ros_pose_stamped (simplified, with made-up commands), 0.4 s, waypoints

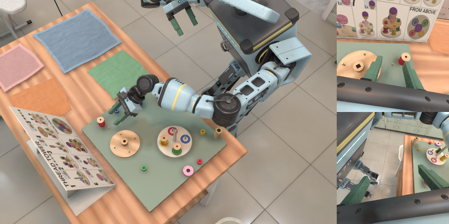R 326 -61 275, -21 74 -64, 83 48 28, 110. L 746 122 117, 77 2 -64, 3 -100 0, 47. Base. Camera 816 772 1202, -22 -46 -86, -90 43 0
right_pose: {position: {x: 0.3260, y: -0.0606, z: 0.2745}, orientation: {x: -0.405, y: -0.811, z: -0.313, w: 0.283}}
right_gripper: {position: 0.1100}
left_pose: {position: {x: 0.7464, y: 0.1225, z: 0.1167}, orientation: {x: -0.905, y: -0.014, z: -0.424, w: 0.004}}
left_gripper: {position: 0.0471}
base: {forward: 0.0000, left: 0.0000, turn_left: 0.000}

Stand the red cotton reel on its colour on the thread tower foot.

right_pose: {position: {x: 0.3261, y: -0.0608, z: 0.2745}, orientation: {x: -0.405, y: -0.811, z: -0.313, w: 0.283}}
left_pose: {position: {x: 0.7831, y: 0.0829, z: 0.0995}, orientation: {x: -0.902, y: 0.037, z: -0.431, w: -0.018}}
